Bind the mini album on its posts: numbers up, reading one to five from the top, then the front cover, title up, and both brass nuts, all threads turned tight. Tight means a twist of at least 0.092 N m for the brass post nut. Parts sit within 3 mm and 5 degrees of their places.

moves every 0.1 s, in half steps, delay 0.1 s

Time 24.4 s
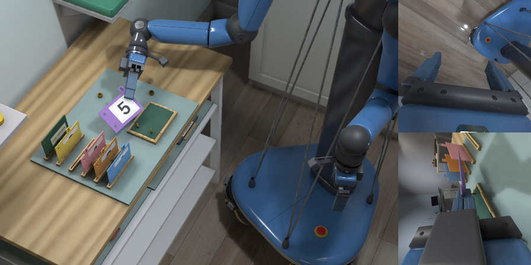C551 R445879584488535407473589537005e531847629 L593879500497600499510501600094e634845566

R550510509481486470500
R548512510485486467500
R544514508489484468500
R538516507494486468500
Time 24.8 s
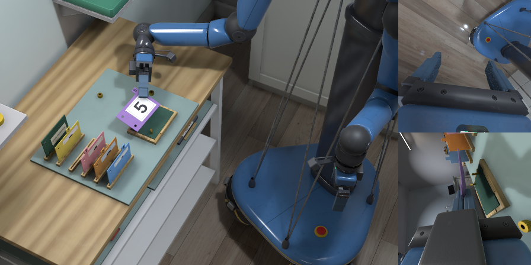C551 R457881586505522403492597522005e529846631 L593879500497600499510501600094e634845566

R532514505496488472500
R520508502499494483500
R506504501
R502500501
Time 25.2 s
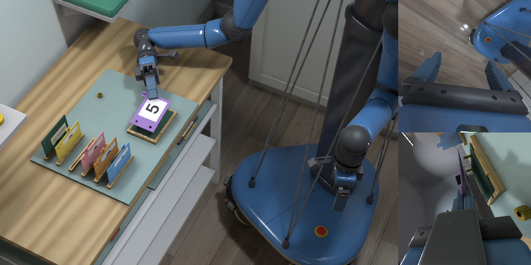C551 R463884588517516403509598518005e527845631 L593879500497600499510501600094e634845566

hold
R500500500
hold
R500504500499500502500
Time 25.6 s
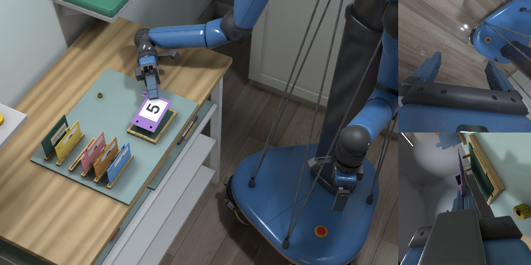C551 R463884588517517403510598518005e527845631 L593879500497600499510501600094e634845566

R501510498496500502500
R501510498
R498510499
R498510499503500499500
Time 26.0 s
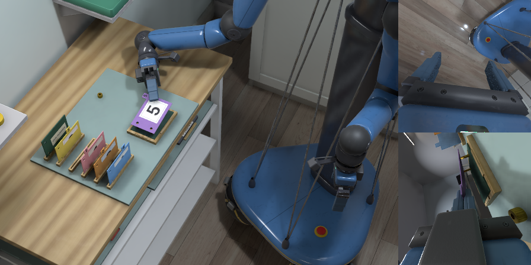C551 R463886587517515403509598517005e526845632 L593879500497600499510501600094e634845566

R500512500505500499500
R500512500507500497500
R500508500507500497522
R500504500
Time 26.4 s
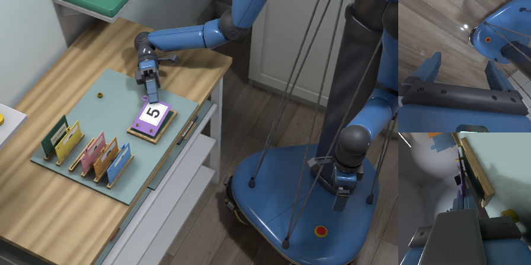C551 R463889587517518403510597520005e525845632 L593879500497600499510501600094e634845566

hold
hold
hold
hold
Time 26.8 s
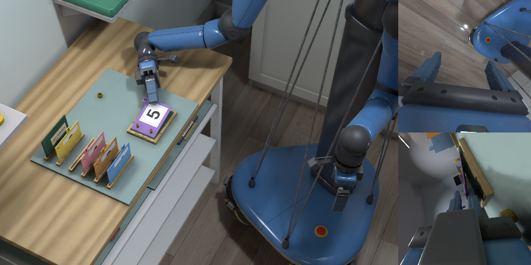C551 R463889587517519403510597521017e525845632 L593879500497600499510501600094e634845566

hold
hold
hold
hold
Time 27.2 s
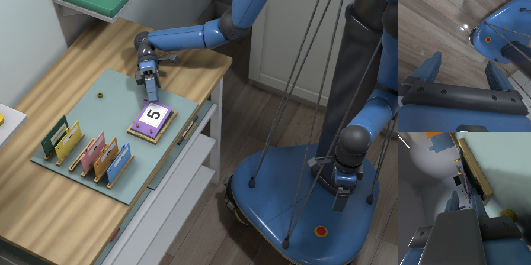C551 R463889587517519403510597521027e525845632 L593879500497600499510501600094e634845566

R503500507
R506500513
R508498521
R511498525
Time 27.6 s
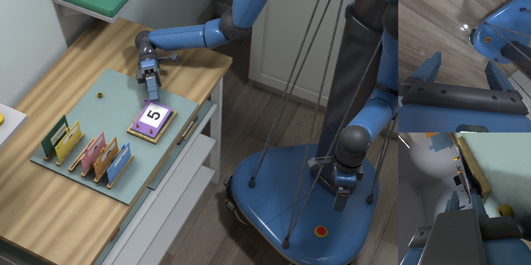C551 R464889589517519403510597521027e526845632 L593879500497600499510501600094e634845566

R511500528
R511498525
R508494514501498510500
R504490500502498520500
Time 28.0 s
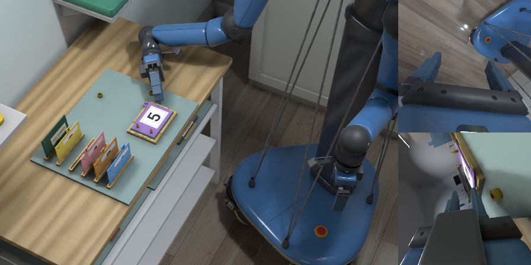C551 R466889595517520403509597521027e527845633 L593879500497600499510501600094e634845566

R502488489503498525500
R499486483503496530500
R498488476505496534500
R494490471507498535500
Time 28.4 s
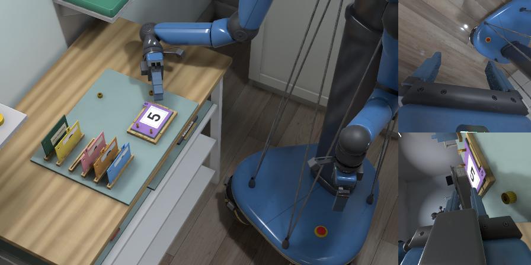C551 R466886592514525404489596524027e532847632 L593879500497600499510501600094e634845566

R493492465509498536500
R489492463511498537500
R490492459512498535500
R486492457512498535500
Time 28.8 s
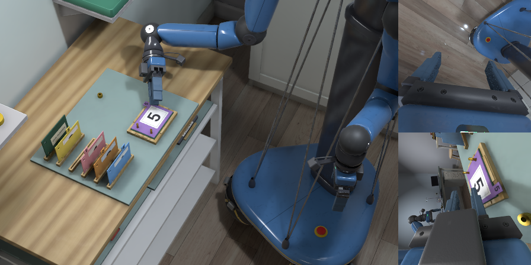C551 R465884585508536407463587531027e537848629 L593879500497600499510501600094e634845566

R486494454512498535500
R486492454513500536500
R484492453513500536500
R484494453513498536500
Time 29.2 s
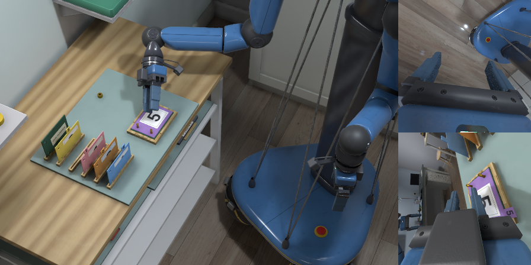C551 R461883574498546411441571538027e542849627 L593879500497600499510501600094e634845566

R482494452513498536500
R483494455514498534500
R482492456514498534500
R482492456516498535500
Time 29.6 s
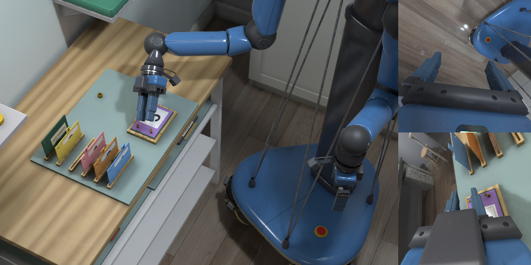C551 R457882564486553417424548543027e544849626 L593879500497600499510501600094e634845566

R482492456516498535500
R483492459515498533500
R483494462514496532500
R484494465515496530500
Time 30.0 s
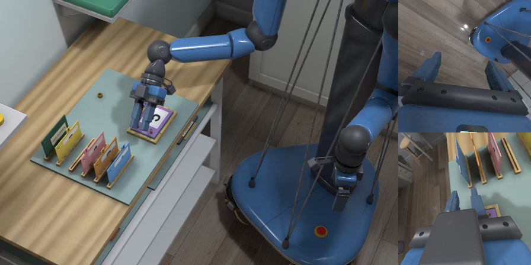C551 R453880555473558423414521546027e545849625 L593879500497600499510501600094e634845566

R485496470512498526500
R488496474510498522500
R493498484506498513500
hold
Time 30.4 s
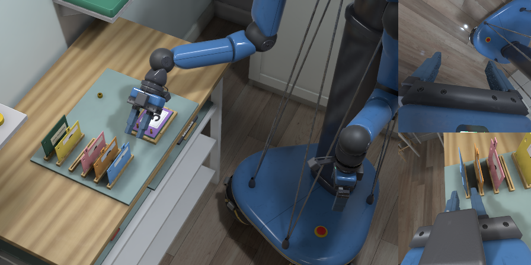C551 R450879548464559427411501545027e545849623 L593879500497600499510501600094e634845566

hold
hold
R497506493
R491514483
R485522470
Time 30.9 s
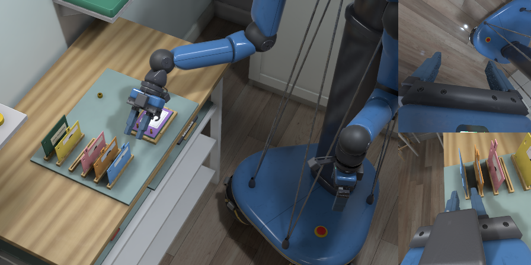C551 R450880548464559427411500545027e544849623 L593879500497600499510501600094e634845566

R482528464
R484526469
R489518479
R496508491
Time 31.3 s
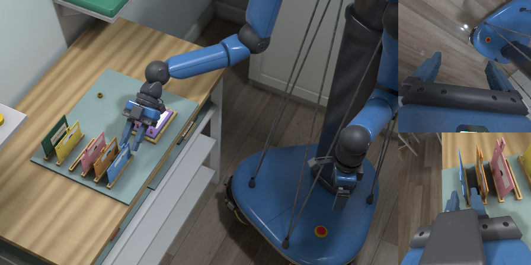C551 R447885541464559427410500545027e539848620 L593879500497600499510501600094e634845566

hold
hold
R500500500500500500472
R500500500
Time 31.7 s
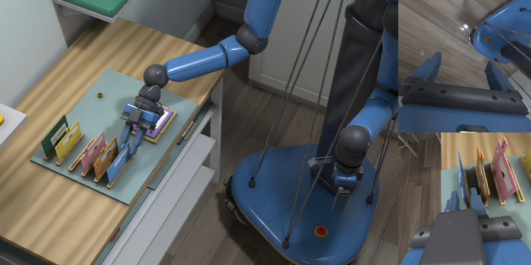C551 R446886540464559427411500545027e538848619 L593879500497600499510501600094e634845566

hold
hold
hold
hold
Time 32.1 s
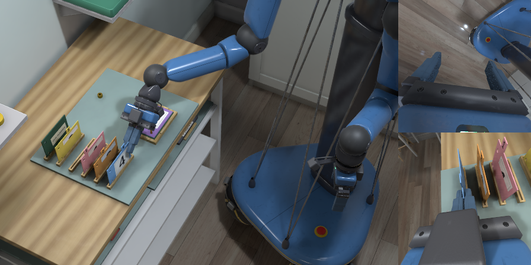C551 R446886539464559427411500545006e538848619 L593879500497600499510501600094e634845566

hold
hold
R500490500
R500480500
R500470500
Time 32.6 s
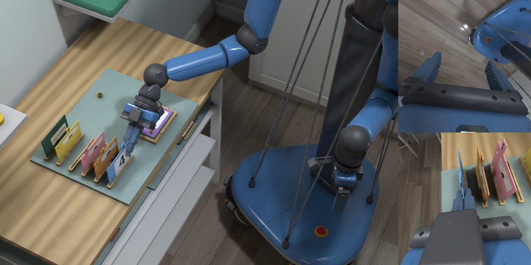C551 R446885539464559427411500545005e538848619 L593879500497600499510501600094e634845566

R502464501
R505470508496502491500
R510480518491502480500
R512486523487502476500
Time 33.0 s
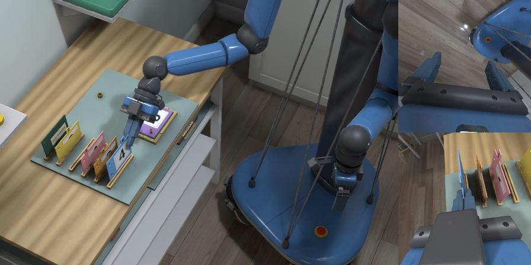C551 R447879541466559427411505545005e538848619 L593879500497600499510501600094e634845566

R513490529486502473500
R516494531485502470500
R517498534485502467500
R518502536485502467500
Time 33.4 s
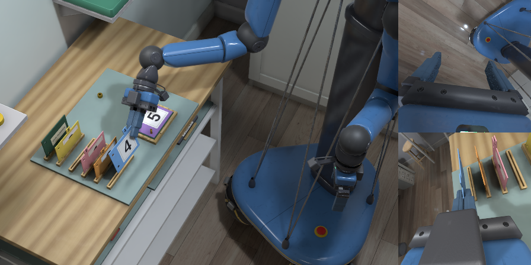C551 R450877547477556421416529545005e538848621 L593879500497600499510501600094e634845566

R517502538485502467500
R517504541486502466500
R519506542485502463500
R518506544484502465500
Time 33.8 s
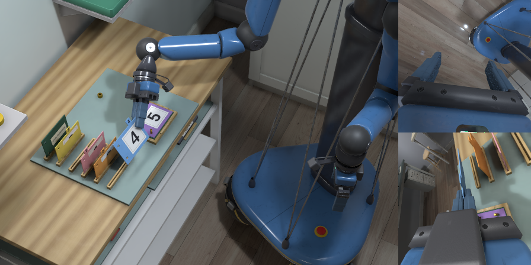C551 R453877555488552415425551542005e538848623 L593879500497600499510501600094e634845566

R515508544486500466500
R515508544487500464500
R515508544487502464500
R515508544488502465500
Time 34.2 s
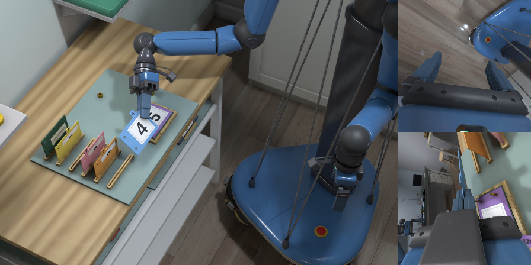C551 R458879566501542409446577535005e536848625 L593879500497600499510501600094e634845566

R514508543488502465500
R513510545489502463500
R512510542489502463500
R510508541489502463500
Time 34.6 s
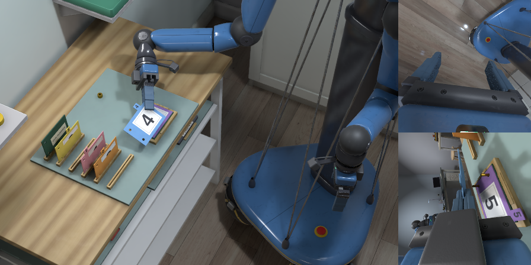C551 R461881576510532406470591528005e534847627 L593879500497600499510501600094e634845566

R510508538491502464500
R507508535492502467500
R506508532492502470500
R507508527496502472500
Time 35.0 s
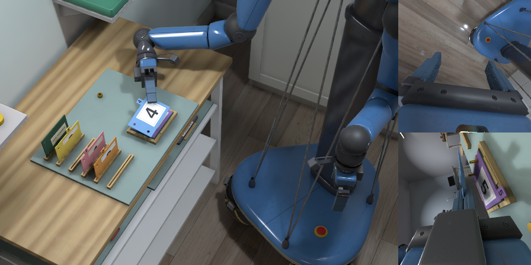C551 R462883584515522404495598521005e529846630 L593879500497600499510501600094e634845566

R505506522497502477500
R502504513497500486500
hold
hold
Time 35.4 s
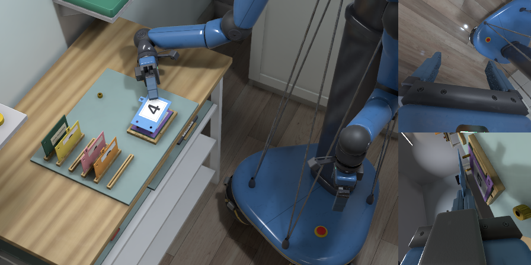C551 R463884588517516403509598518005e527845632 L593879500497600499510501600094e634845566

hold
hold
R503504499
R503508499
R500510500498502499500
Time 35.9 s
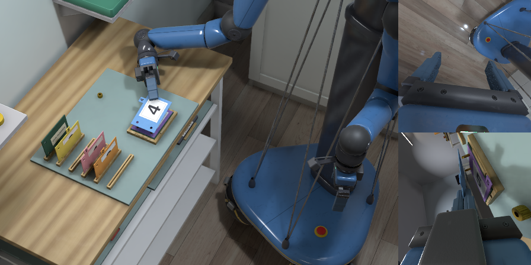C551 R464885588517516403509598518005e526845632 L593879500497600499510501600094e634845566

R498510499
R500510500503500499500
R500510500
R500510500504500498500
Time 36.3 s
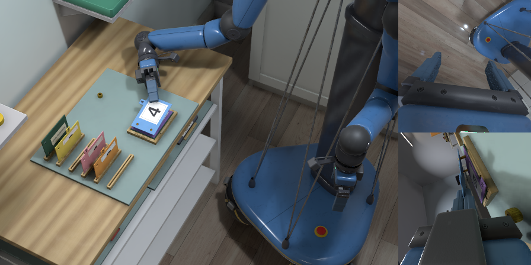C551 R463887588517517403510598519005e526845632 L593879500497600499510501600094e634845566

R500508500504500498519
hold
hold
hold
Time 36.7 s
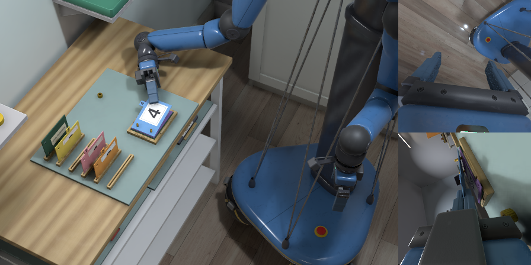C551 R463889588517518403511597520006e525845632 L593879500497600499510501600094e634845566

hold
hold
hold
hold
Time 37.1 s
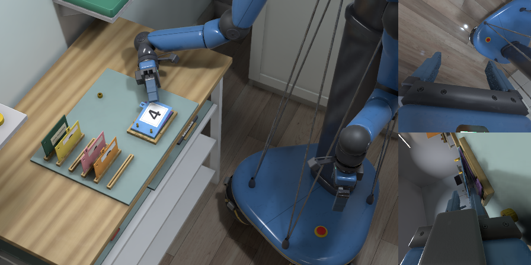C551 R463889588517518403511597520024e525845632 L593879500497600499510501600094e634845566

hold
R503500507
R506500513
R508500521
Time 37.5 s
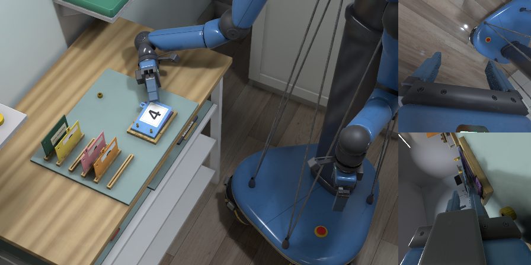C551 R464889588517518403511597520024e525845632 L593879500497600499510501600094e634845566

R511500525
R511500528
R510498527
R500492519501500510500
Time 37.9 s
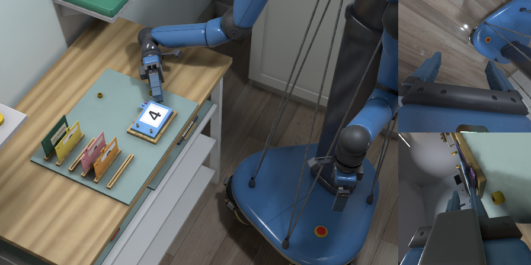C551 R466889594517518403511597520024e527845633 L593879500497600499510501600094e634845566

R491488507504502521500
R482486499506502529500
R478486494506502532503
R472488488510502534500
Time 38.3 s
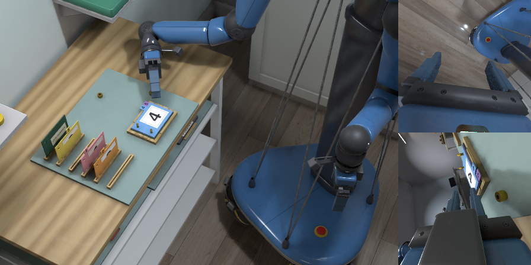C551 R464886595512524404495597523024e529846633 L593879500497600499510501600094e634845566

R468490483512504535500
R462490477512504535500
R459492475513504536500
R455494473516504535500
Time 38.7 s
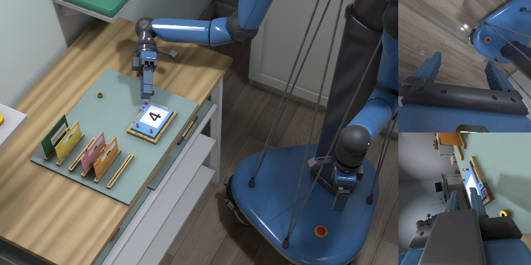C551 R456884591502535406470590532027e531847631 L593879500497600499510501600094e634845566

R454494472517504534500
R451494473517504534500
R449494472516502535500
R448494471517502534500
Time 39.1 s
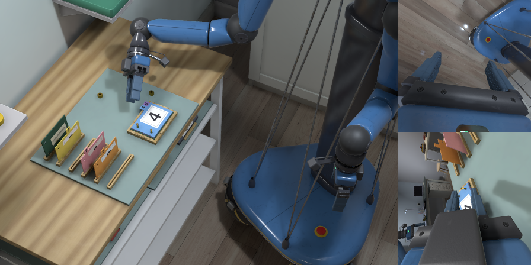C551 R446883585490545412449574544027e531847629 L593879500497600499510501600094e634845566

R446492470517502534500
R448492471517498534500
R447492472519496535500
R445494474518494532500
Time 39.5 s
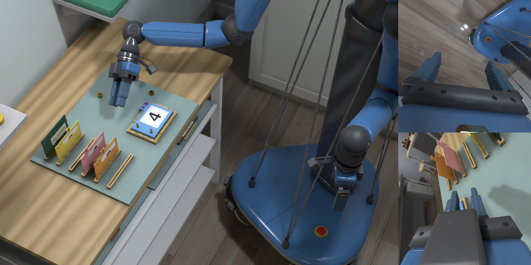C551 R434881579478553418432552552027e527846627 L593879500497600499510501600094e634845566

R445494474518492532500
R445492474517490534500
R449494476516490531500
R452494478517488529500
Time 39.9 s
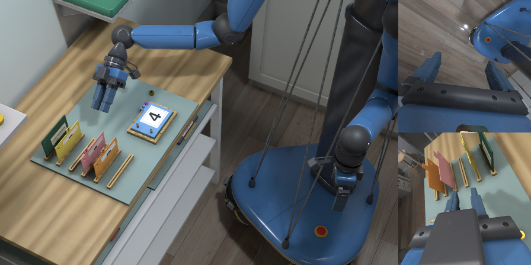C551 R422880573469557423419527552027e520843625 L593879500497600499510501600094e634845566

R456494480516488528500
R462496482513490524500
R467498485511490521500
R482498491506494513500
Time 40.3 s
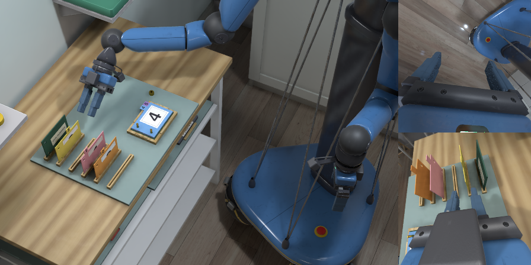C551 R412880569465559427412504546027e513840622 L593879500497600499510501600094e634845566

hold
hold
hold
R500500500
hold
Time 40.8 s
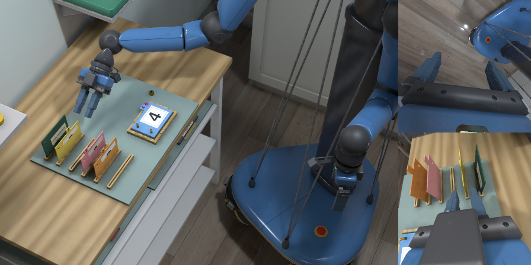C551 R411879568464558427411500545027e511839621 L593879500497600499510501600094e634845566

R495506492
R491512483
R487522471
R482528464
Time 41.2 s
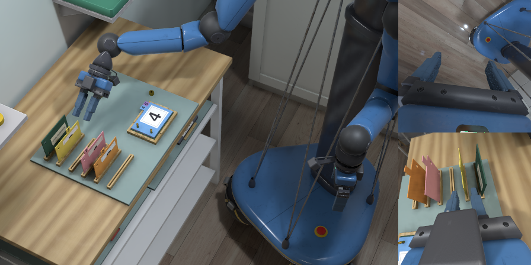C551 R409881565464558427411500545027e510838620 L593879500497600499510501600094e634845566

R485524467
R489516479
R496508491
hold
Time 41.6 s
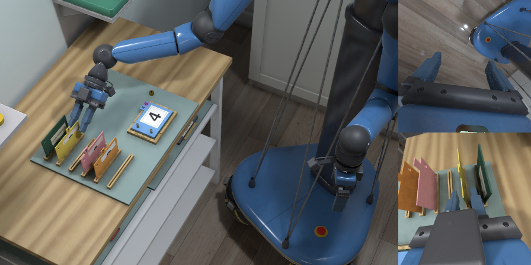C551 R406886559464558427411500545027e505835617 L593879500497600499510501600094e634845566

hold
R500500500500500500472
hold
hold
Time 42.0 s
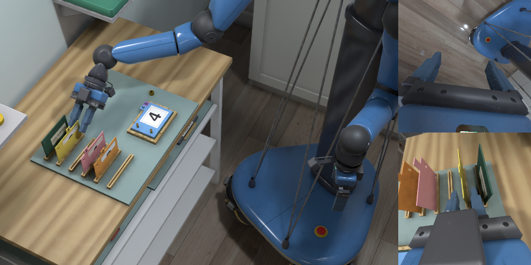C551 R407886559464558427411500545027e504835617 L593879500497600499510501600094e634845566

hold
hold
hold
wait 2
R500490500
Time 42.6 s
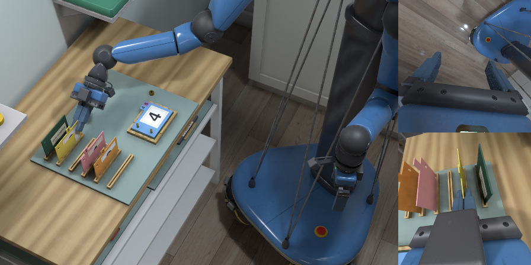C551 R406886559464558427411500545005e504835617 L593879500497600499510501600094e634845566

R500480500
R500470500
R503464502501500498500
R511468509495506490500
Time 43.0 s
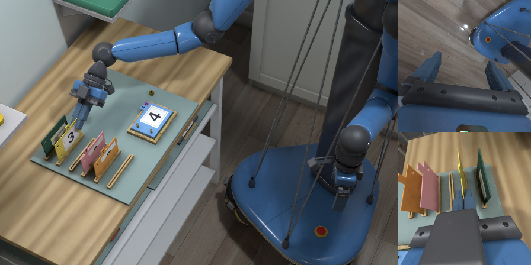C551 R406883559464558428411500545005e505835617 L593879500497600499510501600094e634845566

R517478518488514481500
R525484524484518476500
R530488527483520474500
R534494530483518471500
